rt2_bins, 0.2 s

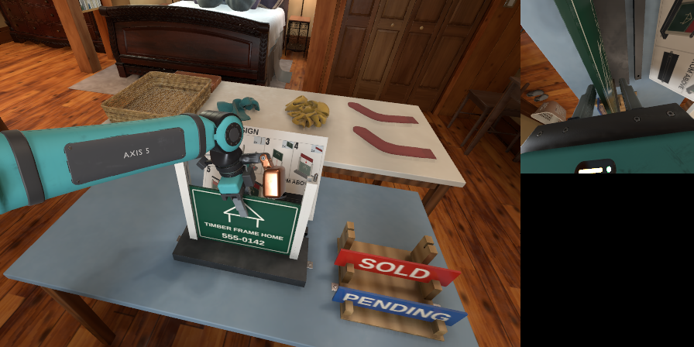R 567 -358 222, 0 -28 -96, 100 0 0, 43. Camera 121 -453 728, 75 11 -65, 18 -98 5

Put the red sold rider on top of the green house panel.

0 128 128 134 128 128 128 156
